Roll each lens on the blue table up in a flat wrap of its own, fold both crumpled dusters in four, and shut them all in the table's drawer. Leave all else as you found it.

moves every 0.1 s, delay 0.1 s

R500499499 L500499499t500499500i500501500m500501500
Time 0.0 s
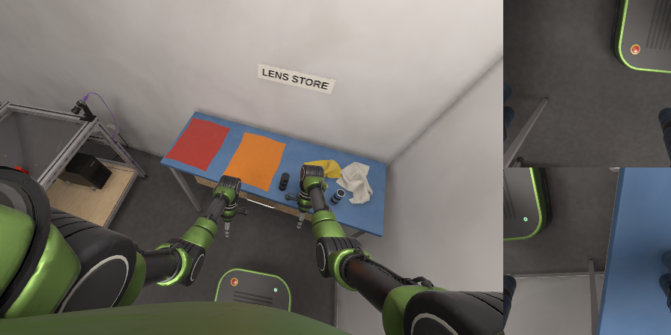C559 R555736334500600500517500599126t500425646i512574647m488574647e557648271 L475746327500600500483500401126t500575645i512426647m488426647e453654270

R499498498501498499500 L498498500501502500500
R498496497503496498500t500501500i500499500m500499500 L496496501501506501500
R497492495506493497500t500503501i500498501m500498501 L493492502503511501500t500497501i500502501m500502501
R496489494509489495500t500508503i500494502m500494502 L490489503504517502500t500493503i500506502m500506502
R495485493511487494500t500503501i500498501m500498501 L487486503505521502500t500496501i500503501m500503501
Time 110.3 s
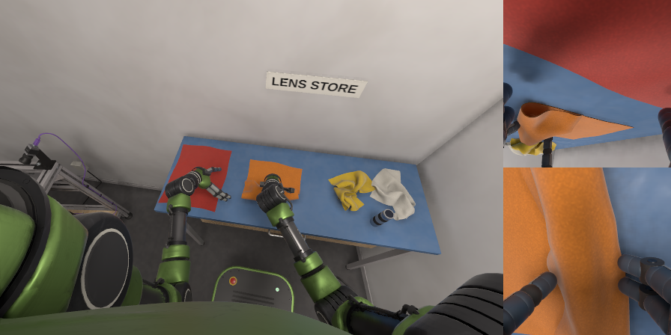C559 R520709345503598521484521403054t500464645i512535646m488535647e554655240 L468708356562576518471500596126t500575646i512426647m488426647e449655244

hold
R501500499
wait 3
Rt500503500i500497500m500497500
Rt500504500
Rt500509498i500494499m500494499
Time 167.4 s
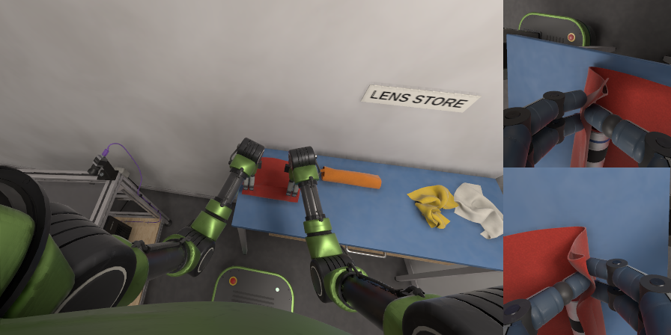C559 R541701343494594466476465409000t500494642i512506645m488507645e552652261 L497701351494594465508535593000t500506641i512491645m488493644e459652277

R503506521490502500500 L503506521491497503500
R503508520490502500500 L503509520491497503500
R503510518490503500500 L503511519491498502500
R503513516491502501500 L503513517491498502500
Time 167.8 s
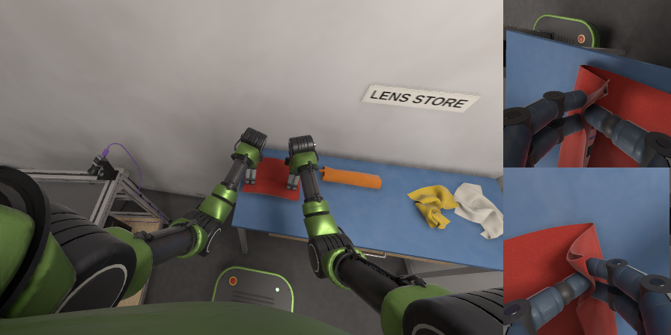C559 R542703350492589455475455414000t500494642i512506645m488507645e552647273 L498703357492589455504545589000t500506641i512491645m488493644e464647288

R503515514492502501500 L502515514492498502500
R502514510494501500500 L502513510494498502500
R501511507495501500500 L501511506496499502500
hold
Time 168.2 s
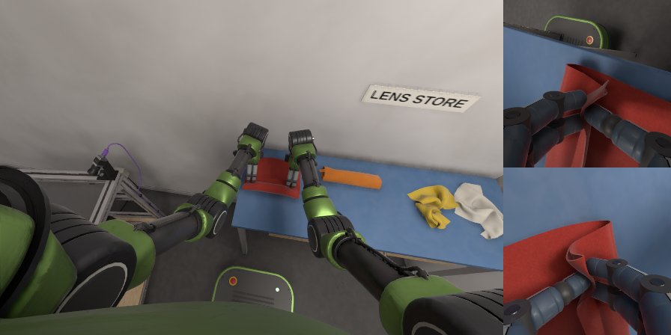C559 R543707354491584447473446420000t500494642i512506645m488507645e551642284 L499707362491584447501554584000t500506641i512491645m488492644e468642298

L500503500499500500500
hold
hold
hold
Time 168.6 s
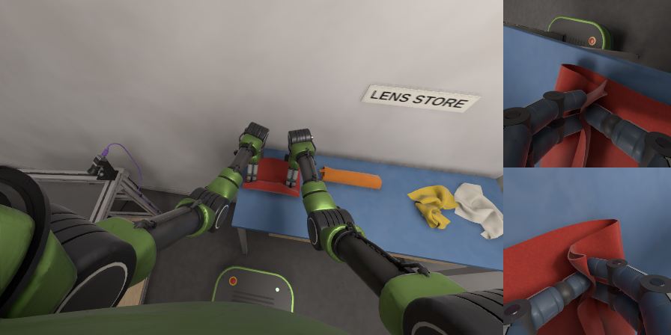C559 R543709355490583445473444421000t500494642i512506645m488507645e551640287 L500709362490583445500555583000t500506641i512491645m488492644e469640300

R501501499 L499500500
R500502499 L499502500
R500504499 L499504499499500500500
R500505499499500500500 L499505498
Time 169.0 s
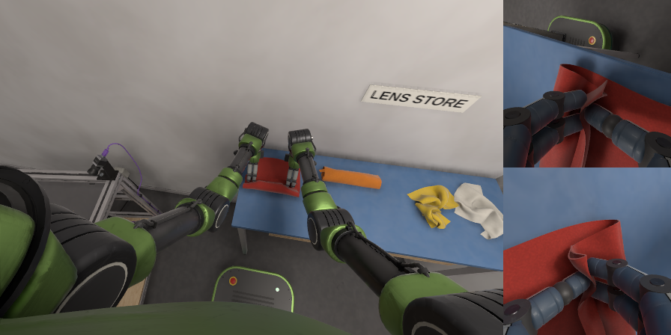C559 R543709355490583445473444421000t500494642i512506645m488507645e551640287 L499709363491583445500555583000t500506641i512491645m488492644e469640301

R500506498 L499505498499500501500
R500505497 L499505497
R500504495 L499504496
R499503494 L499503494500500500500
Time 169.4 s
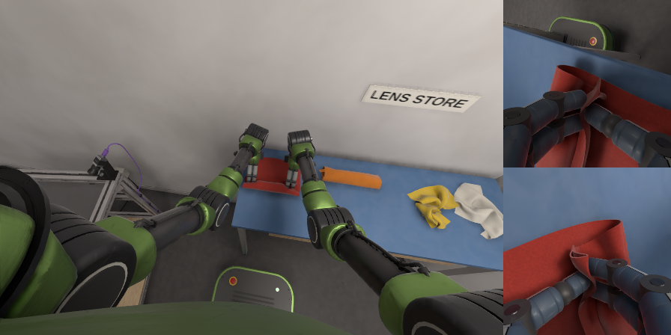C559 R543711355490582444473444422000t500494642i512506645m488507645e551639287 L499711362490582444500557583000t500506641i512491645m488492644e469639301

R499502494 L499502494
R499501494 L499501494
hold
hold
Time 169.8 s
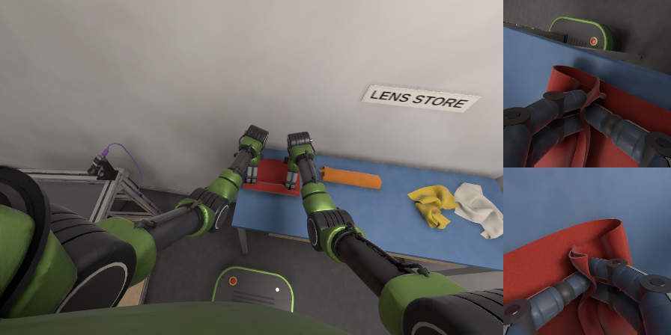C559 R543712354490582444473444422000t500494642i512506645m488507645e551640286 L499712361490582444500557582000t500506641i512491645m488492644e469640300

hold
hold
R501499500t500509496i500492496m500492496 L500499500t500492497
R501498500t500502500i500498499m500498499 L500498500
R501497501t500494503i500505501m500505501 L500497501t500496499i500505498m500504499
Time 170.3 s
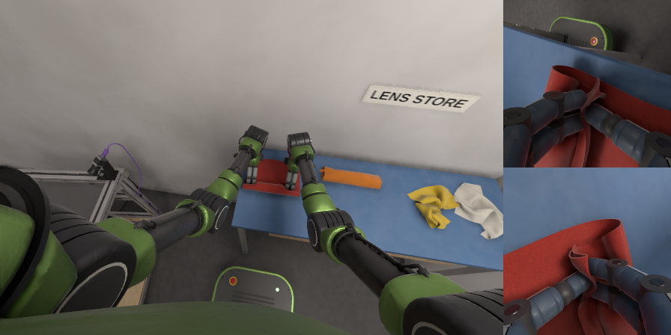C559 R543712354490582444473444422000t500494642i512507645m488507645e551640286 L499712361490582444500557582000t500506642i512491645m488492644e469640300

R500497501t500490503i500508501m500508501 L500497501t500504502i500498501m500497501
R500497501t500488502i500510501m500509501 L500497502t500510503i500494501m500493502
R500497502t500493501i500506501m500506501 L500497502t500512503i500492502m500491502
R500497502t500492501i500504500m500504500 L500497502i500493501
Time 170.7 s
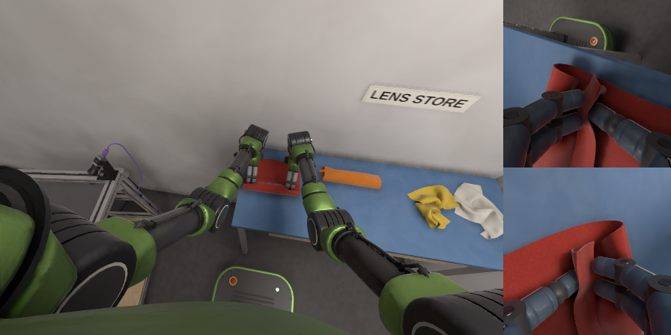C559 R543711354490582444473444422011t500486644i512515646m488515646e551640286 L499711362490582444500557582006t500512644i512488646m488489646e469640301

R500497502t500491501i500504500m500504500 L500497501t500506501i500495501m500494501
R501497502t500491501m500503500 L500498501t500506501i500496500
Rt500492501 L500498502t500506501i500498500
R501499501t500493502
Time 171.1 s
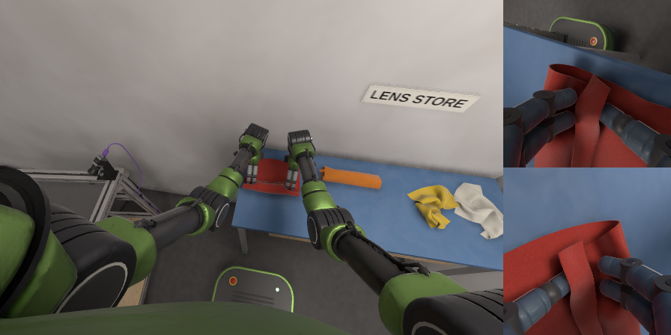C559 R543710355490582444473444422021t500481644i512519646m488518646e551640287 L499710362490582444500557582019t500518645i512482647m488482647e469640301

Rt500495501m500499500 Lt500505501
R500500500t500502500i500497499m500497499
Rt500507498i500494498m500494498
Rt500509497i500493498m500493498
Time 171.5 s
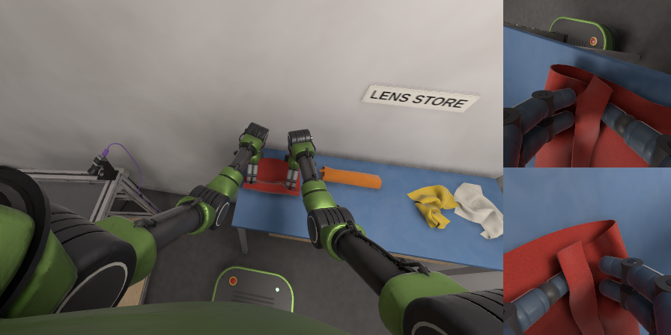C559 R543710356490582444473444422020t500480645i512518646m488517646e551639288 L499710363490582444500557582021t500520645i512481647m488481647e469639302

Rt500507498 Lt500505501
Rt500502500i500498500m500498500
Rt500499502i500500501
Rt500497502i500501501m500501501 Lt500504502
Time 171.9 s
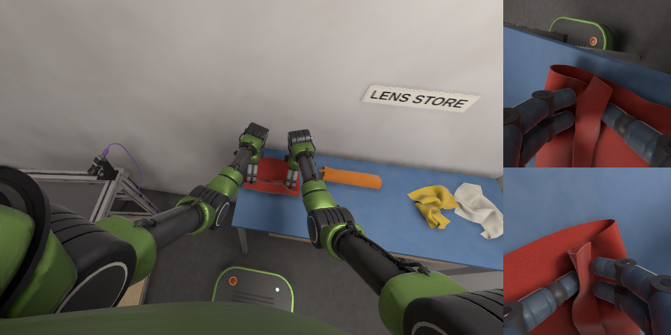C559 R543710355490582444473444422008t500487643i512513645m488512645e551639288 L499710363490582444500557582022t500520645i512481647m488481647e469639302

R500499498i500501501 L500500499t500504502
hold
Ri500501501
Rt500499501m500501501
hold
Lt500505501
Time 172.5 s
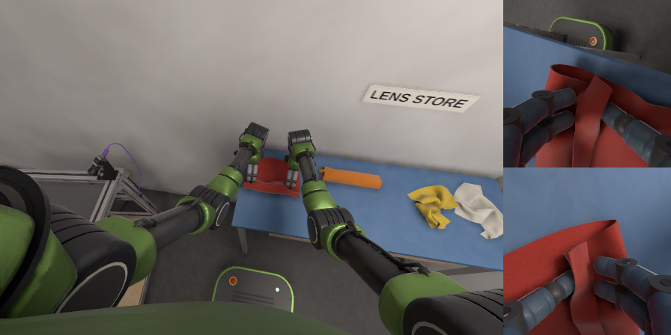C559 R543710355490582444473444422012t500485645i512514646m488513646e551639287 L499710363490582444500556583021t500520646i512481647m488481647e469639302

hold
R500498500m500499500 L500500499t500506501i500499500m500499500
R500495503t500499500i500501500m500501500 L500497502
R501491507501500500500t500497500i500503500m500503500 L501492506501500500500t500508501i500497500m500497500
R501483509503500500500t500494500i500506500m500507500 L501483509503499500500t500508501i500497500
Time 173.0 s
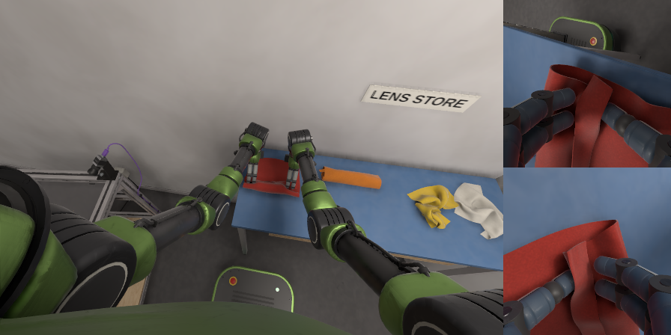C559 R543709356490582444473444422013t500484645i512515646m488514646e551639288 L499710363490582444500556583024t500522646i512481647m488481647e469639303

R500476510507500499500 L500476510507499499500t500508500i500496500m500496500
R498471508511499499500 L497470508511498499500t500502499i500496500m500496500
R494469504515499498500 L493469505515498498500i500495500m500495500
R491474501519498497500 L489475502516496497500t500500499i500495500m500495500
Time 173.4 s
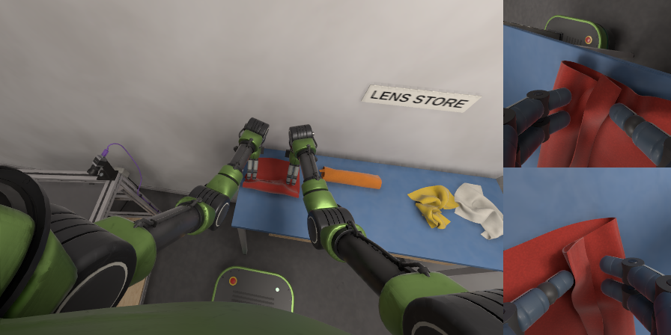C559 R543704358491585449473448419024t500478645i512520646m488520646e551640286 L500704366491585448500552586035t500529646i512477647m488477647e468640300

R489481499521498497500t500501500m500499500 L485484500515494494500t500502500i500495500m500495500
R487488497522497496500m500499500 L481493499513492492500t500505500i500493500m500493500
R485491496523497496500 L478497498511492490500t500503500i500496500m500496500
R484493495523497496500i500499500 L476499497510492489500t500507500i500492500m500492500
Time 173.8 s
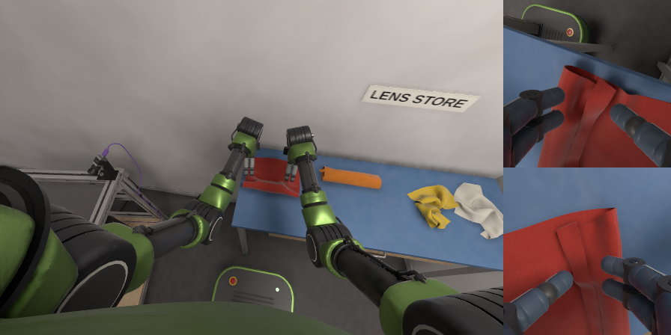C559 R541697360495594468473467409024t500479645i512521646m488520646e550646276 L496698368498593463497537593042t500530645i512471647m488471647e463646293

R483494494523496496500i500501500 L474500495510492489500t500504500i500497500m500496500
R482495492523496496500t500503499i500498499m500498499 L472500494510491489500t500509500i500491500m500491500
R482496491523496496500t500501500i500499500m500499500 L471501493510491489500t500503500i500497500m500497500
R481497491524497497500t500503500i500498500m500498500 L471501493510492489500t500509500i500490500m500491500
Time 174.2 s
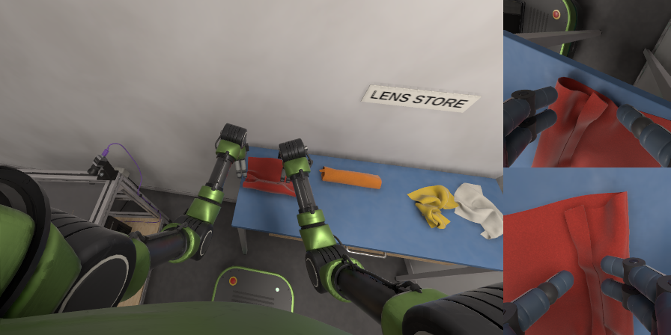C559 R536696359500600491476492403023t500480645i512520646m488519646e550651263 L489698367512596473492528596055t500537645i512465647m488464647e457650283

R482498491524497497500t500500501i500499501m500500501 L472501493510492489500t500503500i500496500m500496500
R483498491524496497500t500503500i500498500m500498500 L474501492510492489500t500510500i500490500m500490500
R484498491523496496500t500499500i500501500m500500501 L476501492510491489500t500504500i500497500m500496500
R486499491523496496500i500499500m500499500 L478502492510491489500t500510500i500490500m500490500
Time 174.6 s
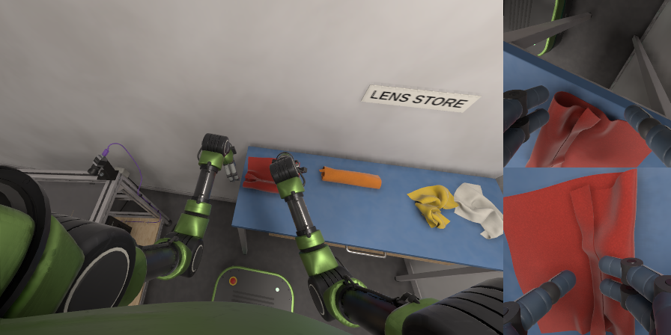C559 R530695358504599517479517404020t500481646i512519646m488518647e552654250 L480699366525596485487519597070t500544646i512457647m488457647e451653273

R487500491523497496500t500499500i500499500 L481502492510492489500t500504500i500496500m500496500
R488501491523498496500 L484503493509493489500t500510500i500490500m500490500
R489501492524498496500i500501500 L487504493508495490500t500504500i500496500m500496500
R490502492524499496500t500504499i500498500m500496499 L488505494507495490500t500510500i500490500m500490500
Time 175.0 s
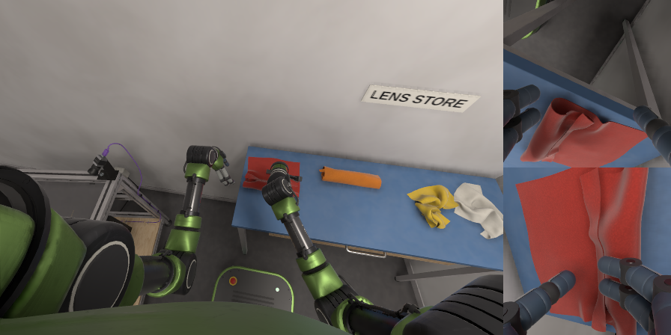C559 R526695356507591540483541410019t500481645i512518646m488518647e555655239 L474699364537593498480511597086t500552646i512449647m488449647e448655263

R491503493524499496500t500502500m500498500 L489506494506496491500t500505499i500495499m500495499
R491504492524500496500t500504499i500496499m500496499 L490507494506496490500t500509499i500490499m500491499
R492505493524499496500t500501500i500498500m500499500 L491508494506496491500t500505500i500495500m500495500
R492506493524499496500t500503499i500498499m500497499 L491510493506496490500t500509500i500491500m500491500
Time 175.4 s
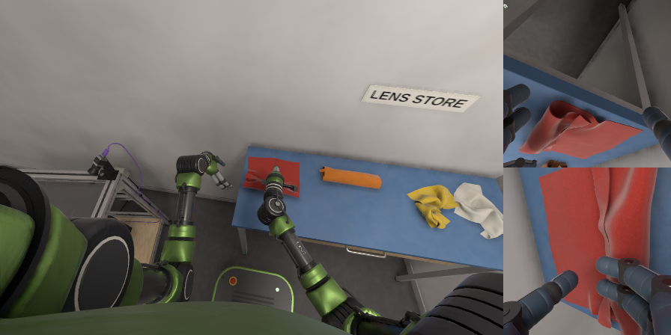C559 R524696355511578562486563423015t500484645i512516646m488515646e558655232 L471701363547588506476506597103t500561645i512440647m488440647e447655256

R493506493524499496500t500500501i500499501m500500501 L492511493506496491500t500503500i500497500m500497500
R493507493524499496500t500502499i500498499m500498499 L493511493507496490500t500508500i500492500m500492500
R493506494523500497500t500507497i500495498m500494498 L495511494506496491500t500504500i500496500m500496500
R494505495520499497500t500499500i500500501m500501500 L496509495506496492500t500506500i500494500m500494500
